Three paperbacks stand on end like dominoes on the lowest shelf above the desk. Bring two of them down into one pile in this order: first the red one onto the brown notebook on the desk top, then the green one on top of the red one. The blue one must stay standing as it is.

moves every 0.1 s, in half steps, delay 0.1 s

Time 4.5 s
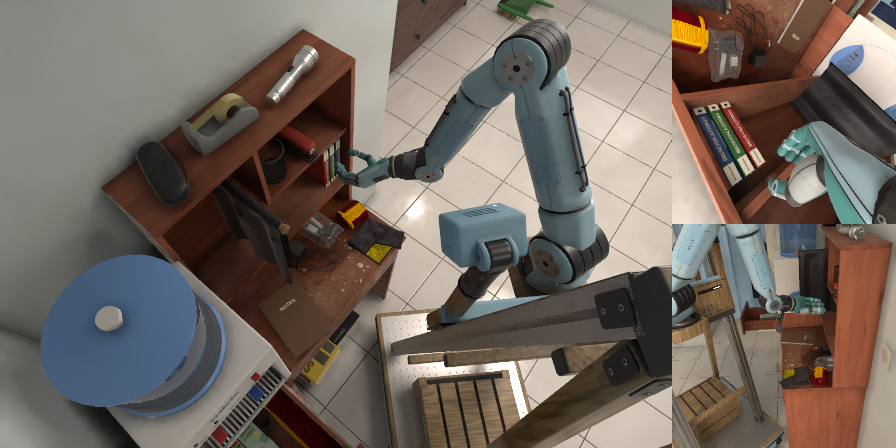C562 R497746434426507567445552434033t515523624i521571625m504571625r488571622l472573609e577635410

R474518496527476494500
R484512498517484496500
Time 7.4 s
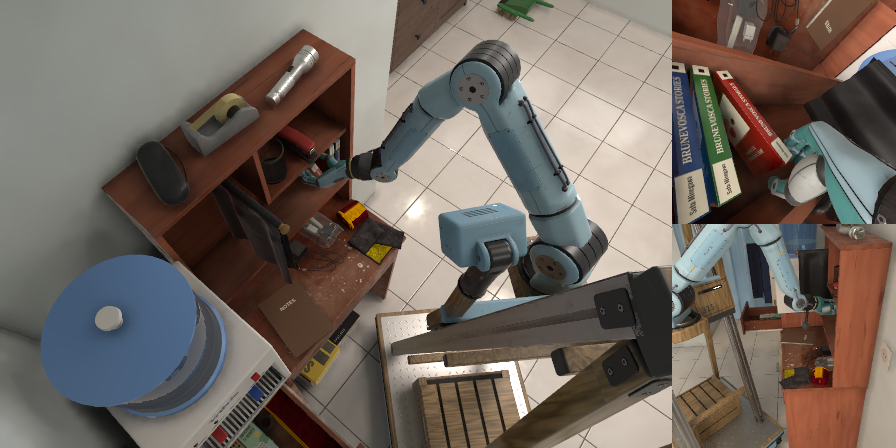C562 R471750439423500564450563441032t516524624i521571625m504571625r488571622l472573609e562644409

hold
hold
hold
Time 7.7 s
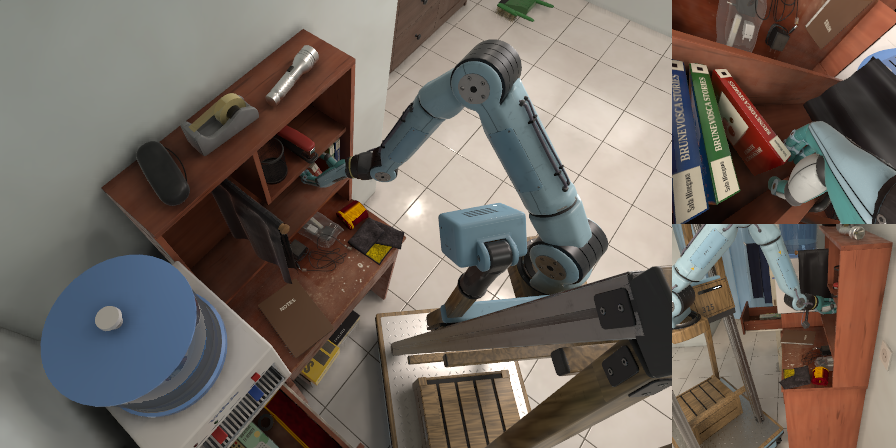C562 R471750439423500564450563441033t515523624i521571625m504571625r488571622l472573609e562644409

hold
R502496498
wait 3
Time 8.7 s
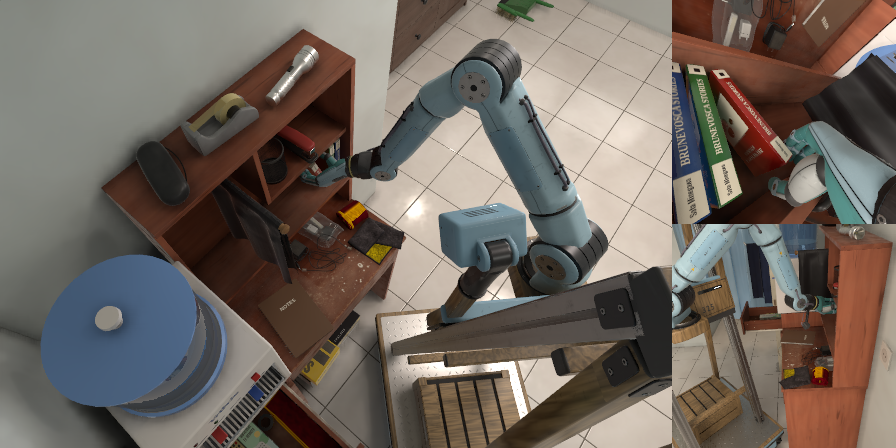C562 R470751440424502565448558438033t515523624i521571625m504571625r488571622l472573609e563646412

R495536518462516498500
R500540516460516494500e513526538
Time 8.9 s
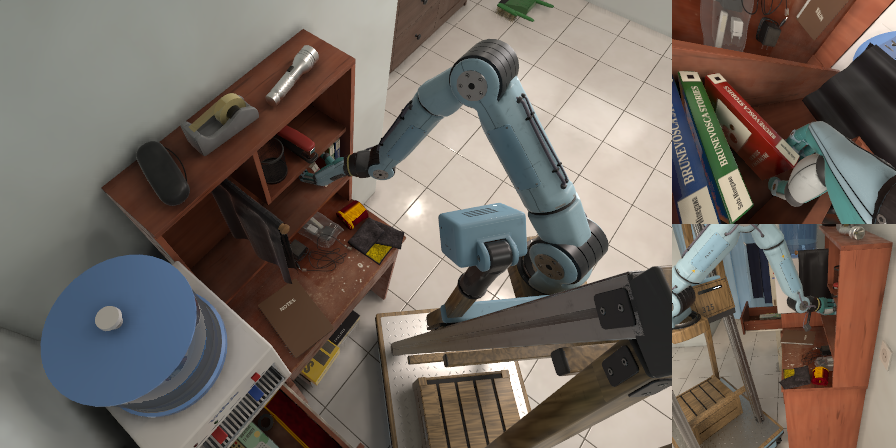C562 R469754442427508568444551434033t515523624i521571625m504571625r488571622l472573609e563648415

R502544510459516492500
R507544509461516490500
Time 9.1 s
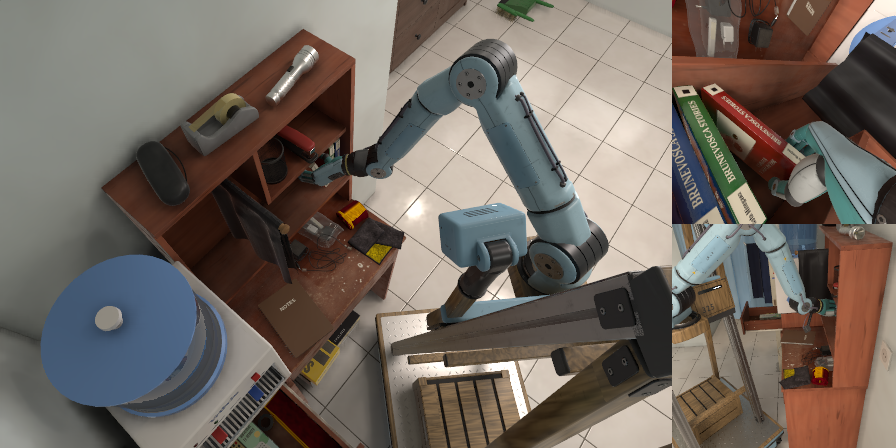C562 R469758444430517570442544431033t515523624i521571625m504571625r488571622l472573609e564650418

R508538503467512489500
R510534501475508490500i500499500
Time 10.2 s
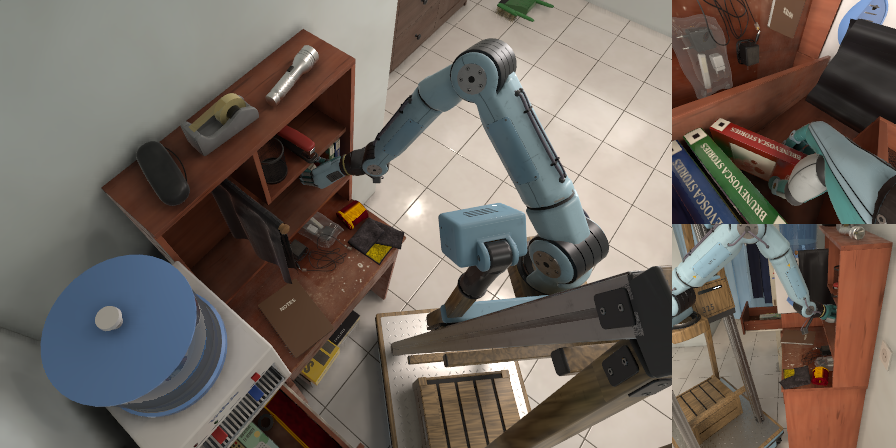C562 R471767445438535570439534428026t515526624i521567626m504568625r488567622l472569609e565653422

R499500496t500504500i500499500m500496500r500495500l500495500
Rt500504500m500496500r500495500l500495500
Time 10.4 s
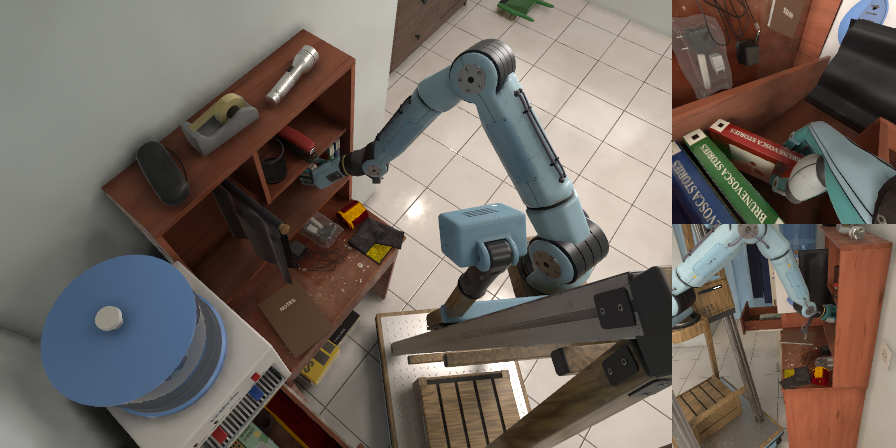C562 R471767444438535570439534428022t515528624i521564626m504566625r488564622l472567609e565653422

Rt500499500m500496500r500494500l500495500
R501498496m500498500r500500499l500495500
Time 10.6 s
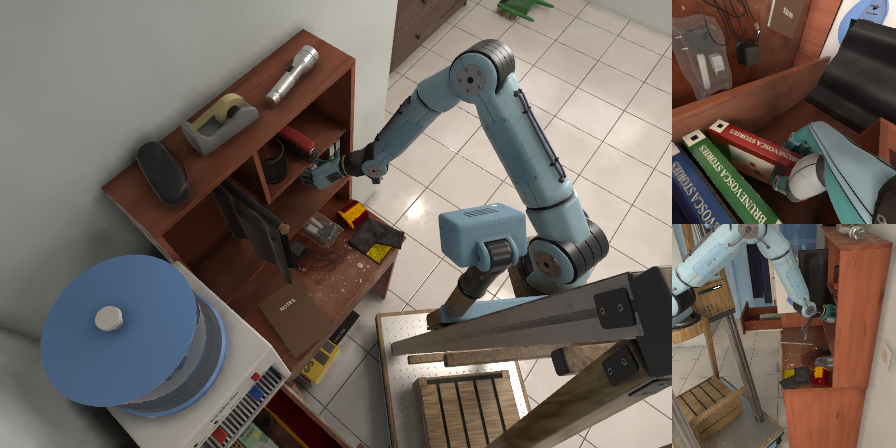C562 R470767444438535570439534428021t515529625i521565626m504564625r487563622l472563609e565653422

Rt501516496i500491498m500498499r500497499l500498500
Rt503531488i499483494m500494497r500495498
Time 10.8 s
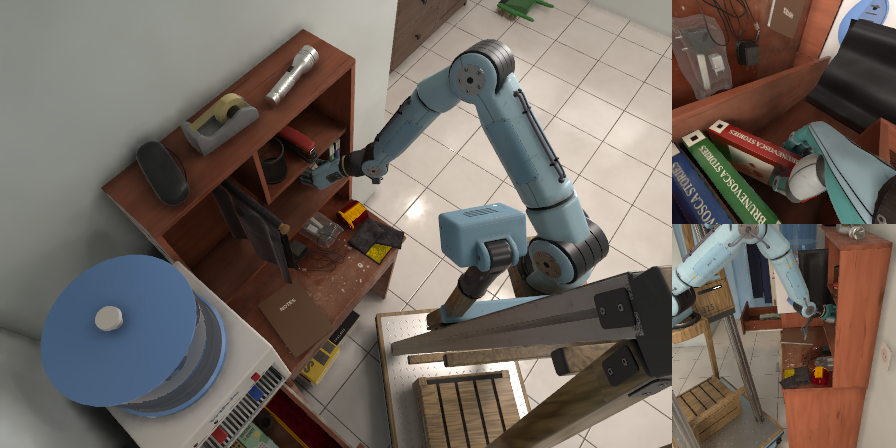C562 R470767444438535570439534428022t515527625i521565626m504562625r487562622l472560609e565653422

R501492496t505540481i499479492m500490496l501499500
R501486494m500490495r501493498l501497499
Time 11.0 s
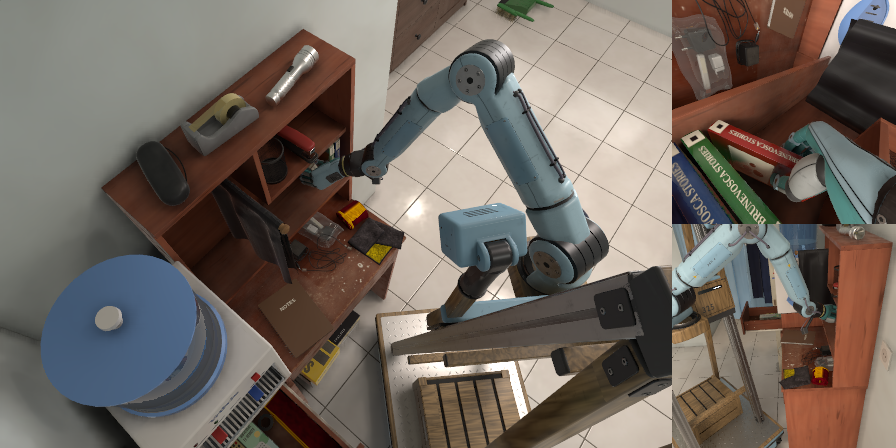C562 R470767444438535570439534428017t515531624i521562625m504562625r487562622l472561609e565653421

R502478486i500480492m501489495l501496499
R505474479t503537482
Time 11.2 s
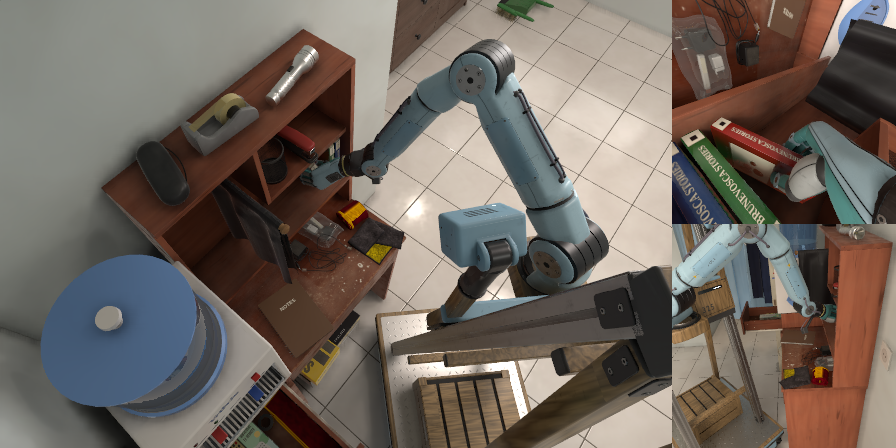C562 R470766444438535570439534428015t517532624i521563625m503562625r487560622l473559609e565652421

R513474470i499477491r501494498l500499500
R519478466
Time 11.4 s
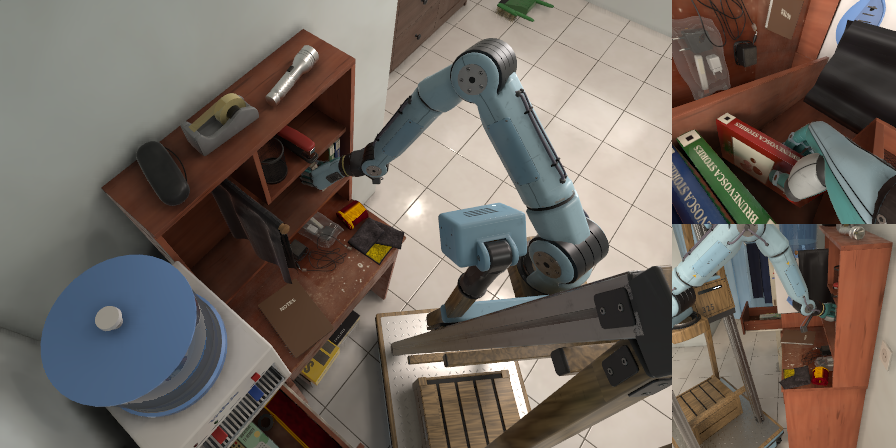C562 R471764442438535570439534428015t519532624i522563625m504562624r488560622l473558609e566650419

R520486473
Rt499536483m500490496l500501500
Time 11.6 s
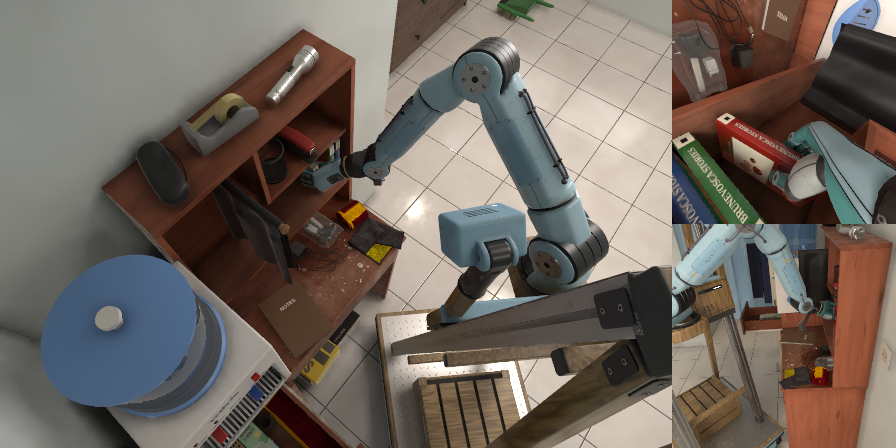C562 R472763439438536570439534428015t519532624i521564625m505562624r488559621l473558609e566648418

hold
hold
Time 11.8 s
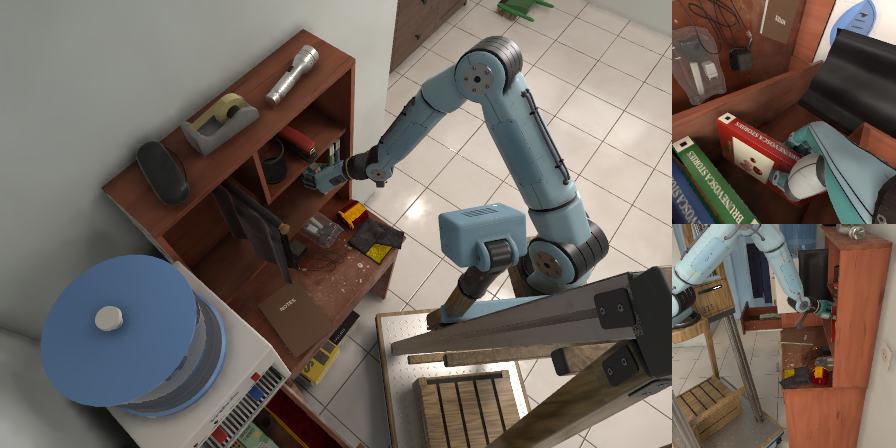C562 R473762438438535570439534428015t519532624i521564625m504562625r488559621l473558609e566648417

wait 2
Re492496489
Re481494475
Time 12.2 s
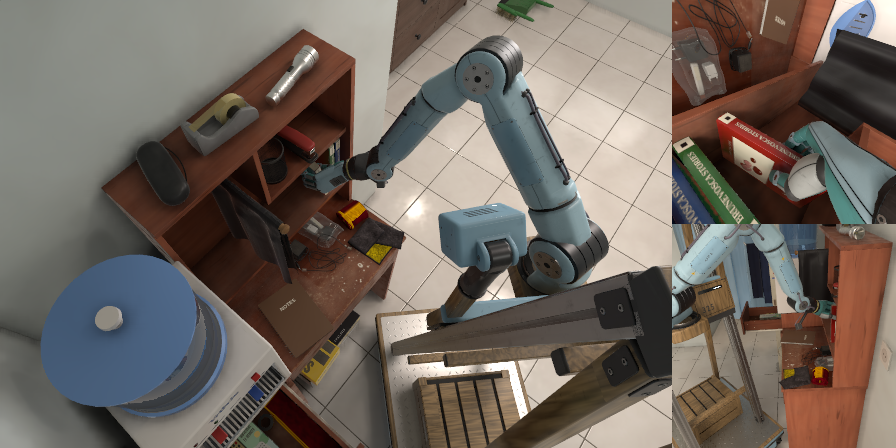C562 R473762438438535570439534428015t518532624i521564625m504562625r488559621l473559609e566648417

R505496491t498536482l500499500e477488466
R527496468e484480461
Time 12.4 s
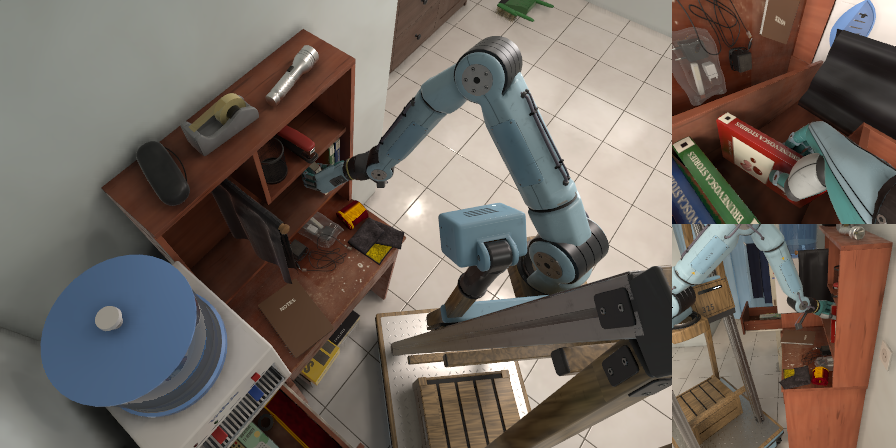C562 R473762438438535570439534428015t518532624i521564625m504562625r488559622l473559609e564647414

R552494439e494470459
R574494412496502499500
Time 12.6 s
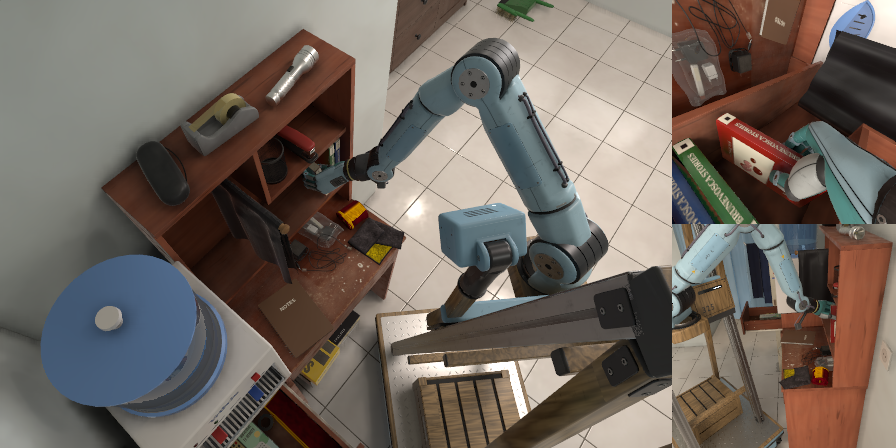C562 R475762436437535570439534428015t518532624i521564625m504562625r488559622l473558609e563645411

R584492395490504499500t497535483
R587490388484506498500
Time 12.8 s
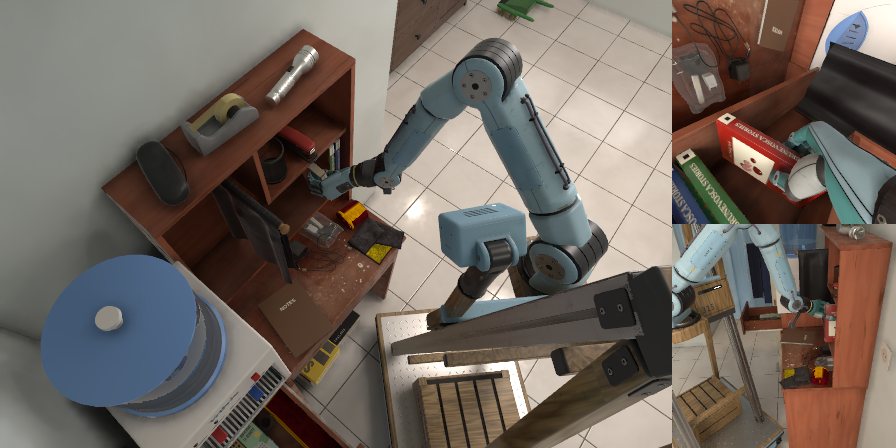C562 R481762429438536569439533428015t518532624i521564625m504562625r488559622l473558609e564642408

R584492385476508498500
R569502389469512504500
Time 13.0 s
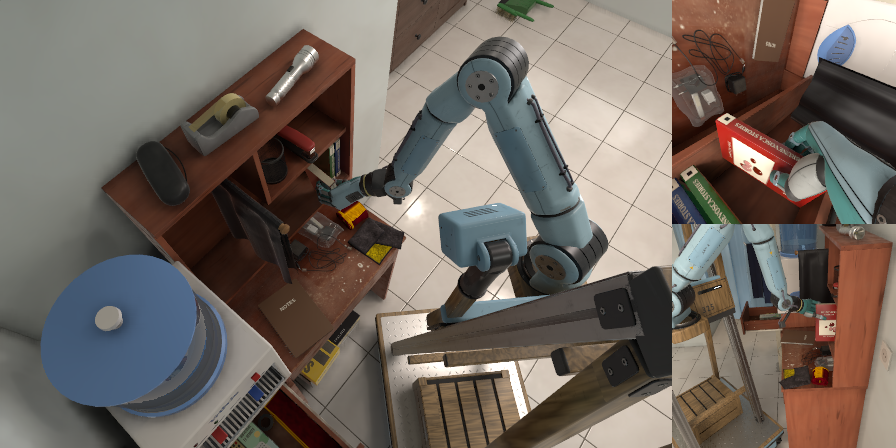C562 R486762422439539569438531428015t518532624i521564625m504562625r488560622l473558609e565640406

R552514394462514509500
R532528410458516514500
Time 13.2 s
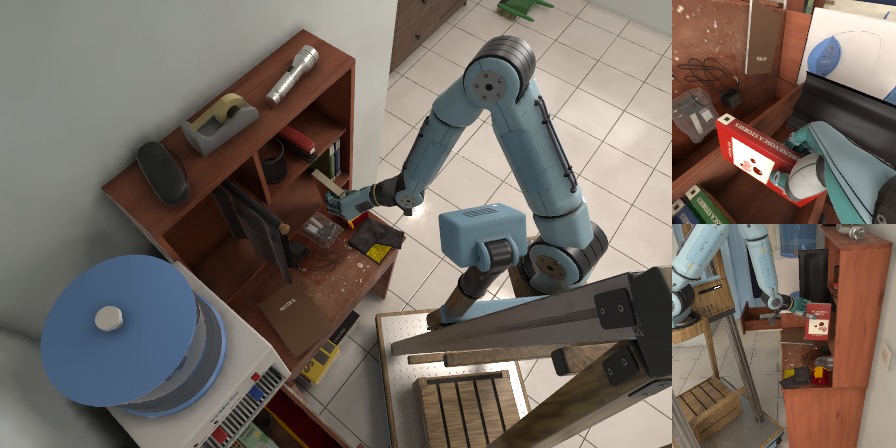C562 R494762411441545567435523427015t517532624i521563625m504562625r488560622l473558609e565638404

R514536421457516518500
R499544435457516520500
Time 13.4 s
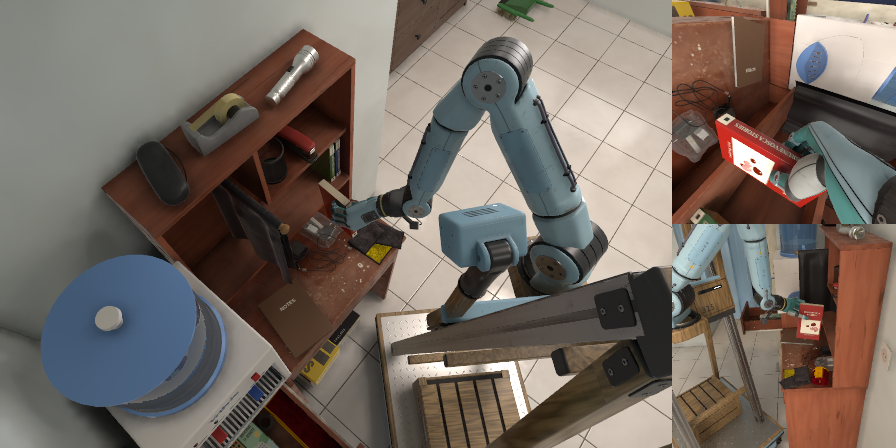C562 R496764405442549565433515428015t517532624i521563625m504562625r488560622l473558609e564639405

R490546446458516522500
R483550453458516522500t496535482r500494497l501500500
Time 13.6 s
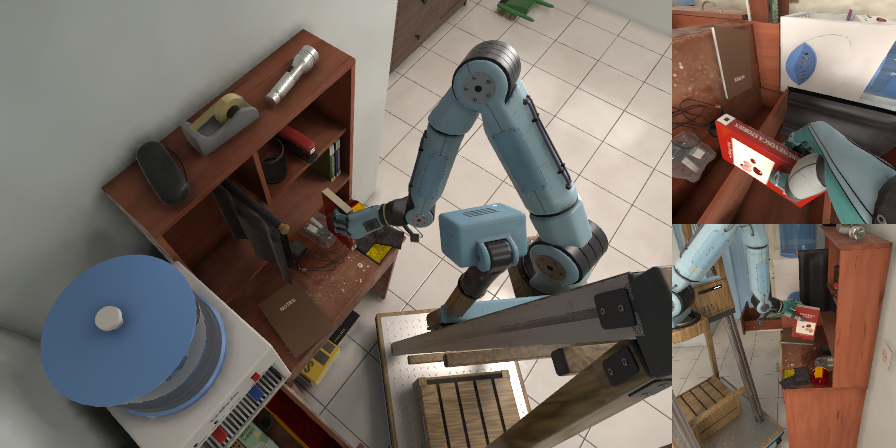C562 R496769398442555560428500431015t517532624i521563625m504562625r488560622l473558609e559648411

R480550457458516524500
R476552460458516524500
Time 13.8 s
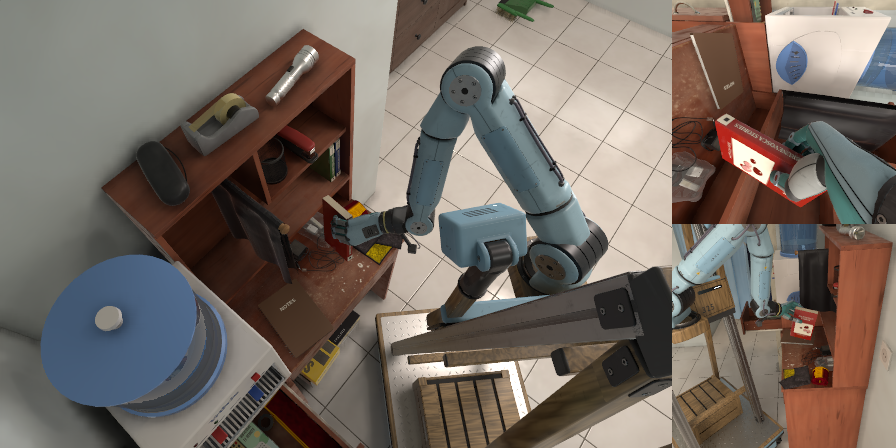C562 R494773394441558556425487435015t517532624i521563625m504562625r487560622l473559609e556656416

R475552462458516524500
R473554464460516524500
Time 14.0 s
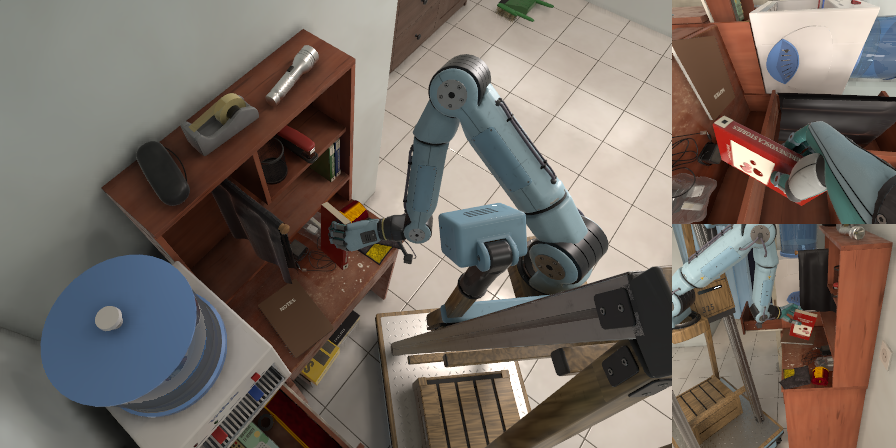C562 R492777391440561552424475440016t516531624i521563625m504562625r487560621l473559609e552666421

R473554464460516524500e472636552
R473556464460516526500
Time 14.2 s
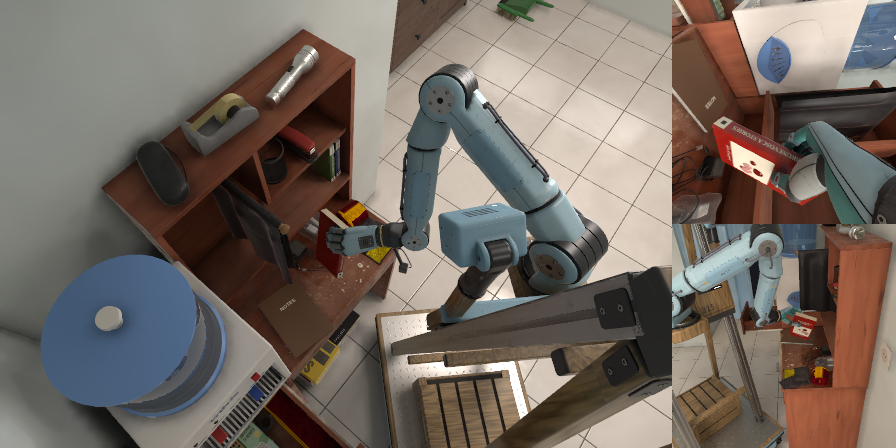C562 R490782388438562548423463448016t516531624i521562625m504562625r487560621l473559609e550676425

R473556464458516526500
R473556464460516526500e488650539
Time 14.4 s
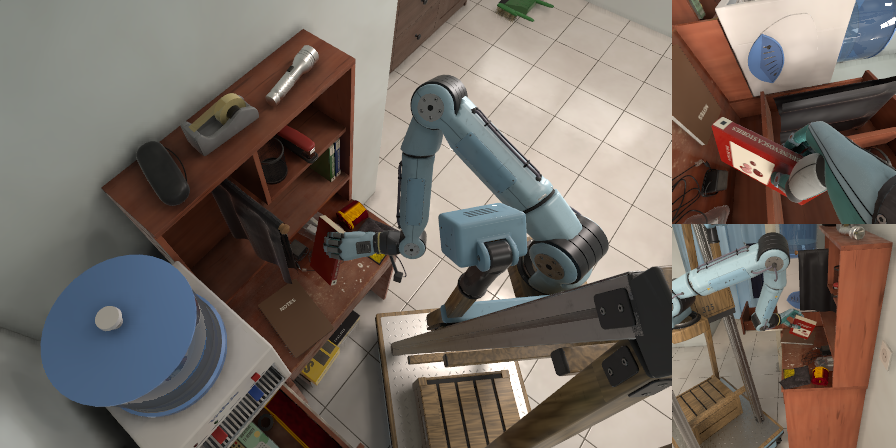C562 R487787385436563543424453456016t515531624i521562625m504562625r487560621l473559609e548688428

R473556464460516524500e497650534
R473554462460516524500
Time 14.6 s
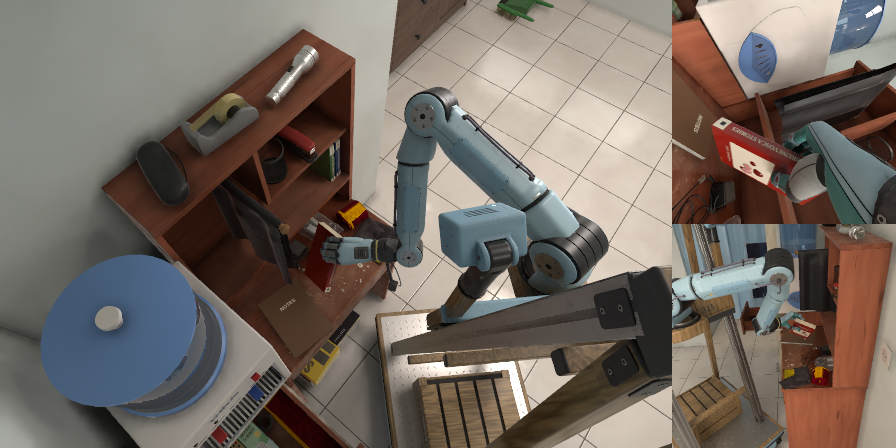C562 R485791382433563539426443465016t515531624i521562625m504561625r487560621l473559609e547700431

R472554459460516526500
R470554457460516526500
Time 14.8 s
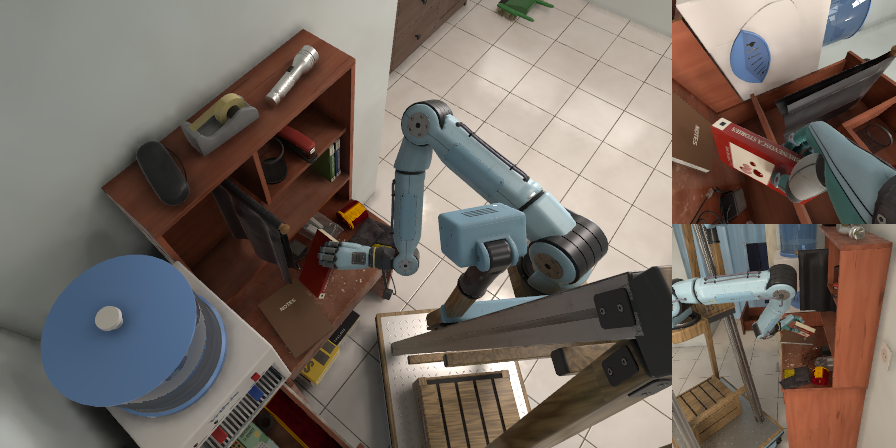C562 R482796379431563535428435475016t515531624i521562625m504561625r487560621l473559609e547711432

R466552455460516524500
R465548450458518522500
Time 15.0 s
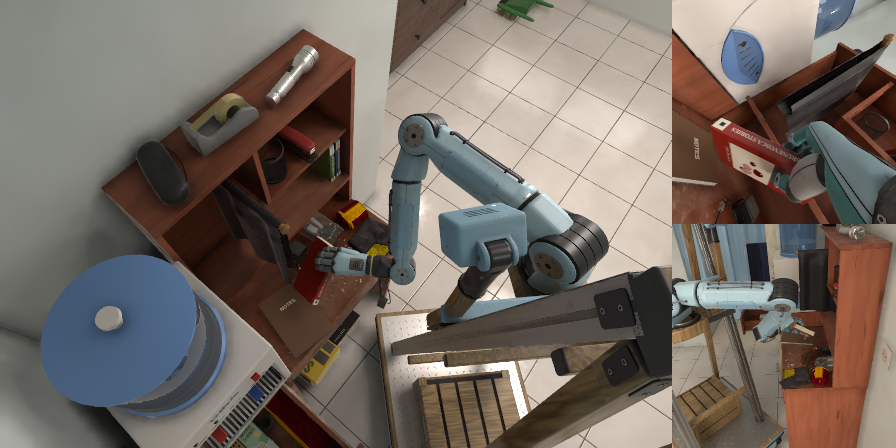C562 R480800376428561531433427486016t515531624i521562625m504561625r487560621l473560609e546722431

R458542443458520522500
R449534434457520518500
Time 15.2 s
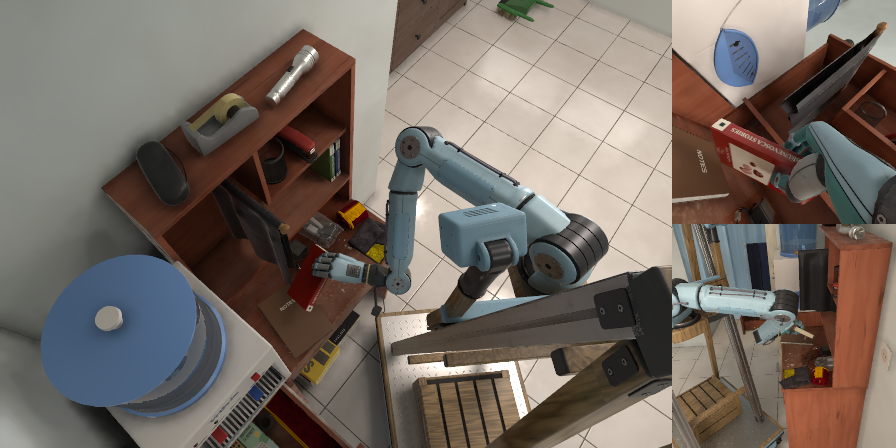C562 R477803373426561529436424495016t515531624i521562625m504561625r487560621l473560609e546727430

R438528424457522516500
R432524425458524510500
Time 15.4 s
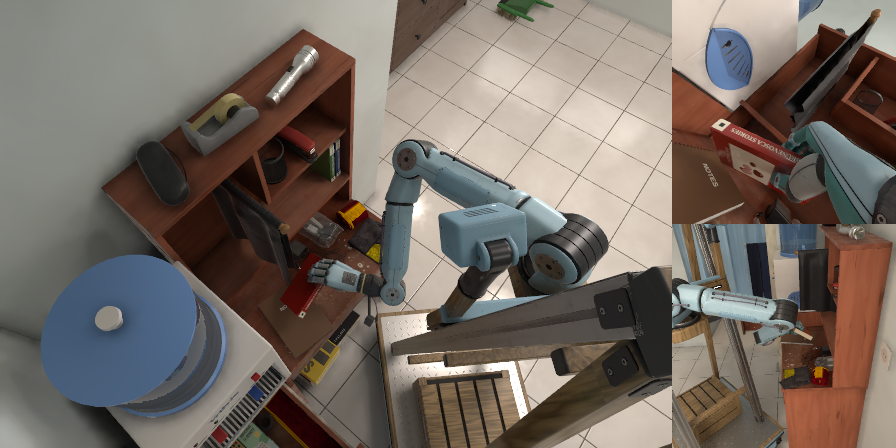C562 R472807366424560525441420511016t515531624i521561625m504561625r487560621l473560609e544741425

R433526433459526504500t499537483i499480492l500498499
R444530453462524500500
